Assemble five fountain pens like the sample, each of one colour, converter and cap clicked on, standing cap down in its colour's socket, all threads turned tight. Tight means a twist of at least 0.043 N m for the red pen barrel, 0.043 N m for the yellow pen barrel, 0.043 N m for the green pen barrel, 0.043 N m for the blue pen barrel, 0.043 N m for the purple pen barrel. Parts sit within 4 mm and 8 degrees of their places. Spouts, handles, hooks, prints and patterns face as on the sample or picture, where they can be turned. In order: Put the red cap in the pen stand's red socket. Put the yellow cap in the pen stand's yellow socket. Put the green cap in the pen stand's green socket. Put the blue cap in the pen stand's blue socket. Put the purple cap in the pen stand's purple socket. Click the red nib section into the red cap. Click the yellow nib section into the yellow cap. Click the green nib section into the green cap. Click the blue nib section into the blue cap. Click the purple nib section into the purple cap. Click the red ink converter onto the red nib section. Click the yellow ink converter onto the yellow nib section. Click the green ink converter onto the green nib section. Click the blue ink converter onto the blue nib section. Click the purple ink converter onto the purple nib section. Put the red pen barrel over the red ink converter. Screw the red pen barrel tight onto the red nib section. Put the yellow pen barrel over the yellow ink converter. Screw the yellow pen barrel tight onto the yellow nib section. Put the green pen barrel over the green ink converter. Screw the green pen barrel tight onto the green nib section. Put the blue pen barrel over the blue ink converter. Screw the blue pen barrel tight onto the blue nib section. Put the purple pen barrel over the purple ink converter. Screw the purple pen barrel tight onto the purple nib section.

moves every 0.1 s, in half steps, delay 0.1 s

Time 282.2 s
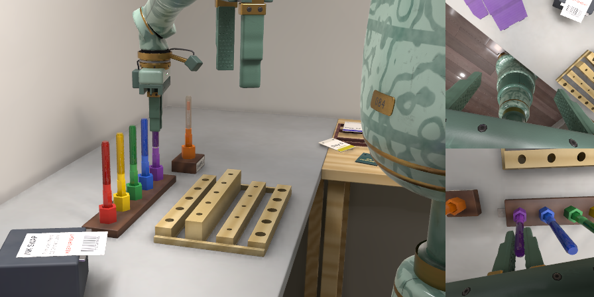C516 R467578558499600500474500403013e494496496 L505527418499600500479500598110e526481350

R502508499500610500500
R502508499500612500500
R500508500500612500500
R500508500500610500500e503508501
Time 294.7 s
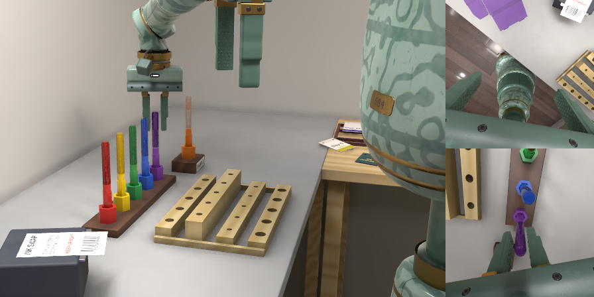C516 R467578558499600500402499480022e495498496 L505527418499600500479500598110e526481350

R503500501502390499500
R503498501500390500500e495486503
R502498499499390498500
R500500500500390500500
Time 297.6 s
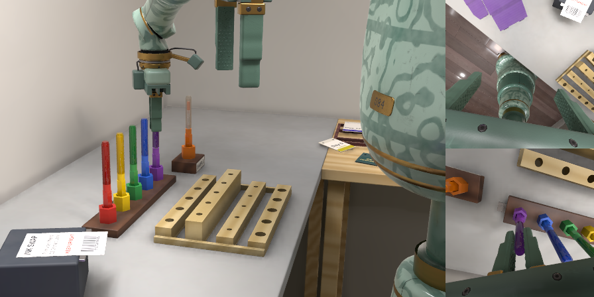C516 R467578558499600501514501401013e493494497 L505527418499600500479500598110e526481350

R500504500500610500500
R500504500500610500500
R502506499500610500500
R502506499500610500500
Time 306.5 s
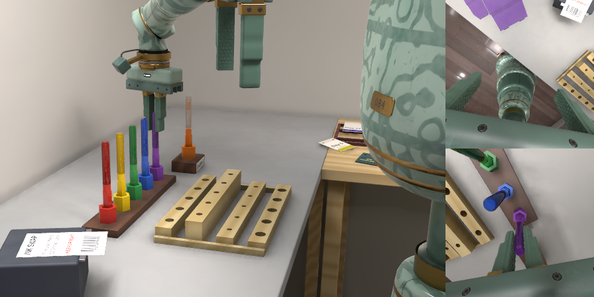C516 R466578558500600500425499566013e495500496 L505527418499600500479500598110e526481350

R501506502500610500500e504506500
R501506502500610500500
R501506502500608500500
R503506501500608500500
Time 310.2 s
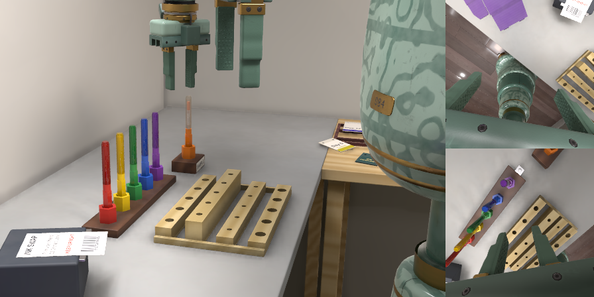C516 R482554544499600501576500565036e498484474 L505527418500600500479500598110e526481350

R506500494
hold
hold
hold
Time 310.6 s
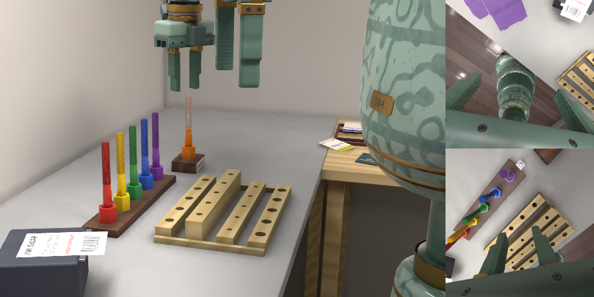C516 R483554543500600501574500567036e498484473 L505527418499600500479500598110e526481350

hold
hold
hold
hold
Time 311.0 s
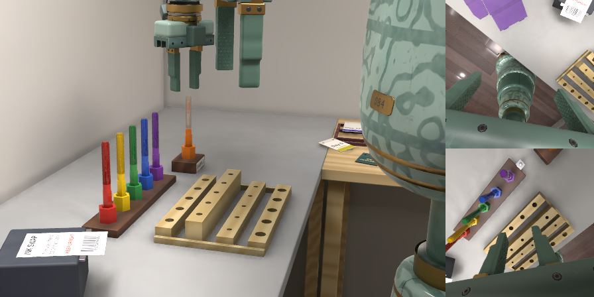C516 R483554543500600501574500567036e498484473 L505527418499600500479500598110e526481350

hold
hold
hold
hold
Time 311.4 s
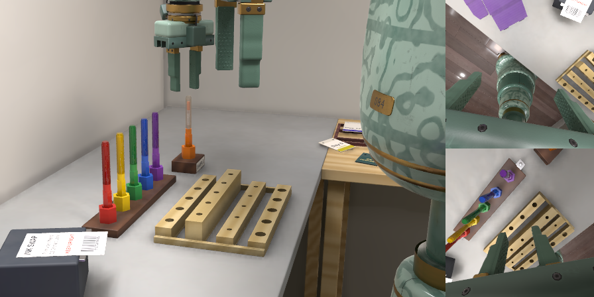C516 R483554543500600501574500567036e498484473 L505527418499600500479500598110e526481350

done
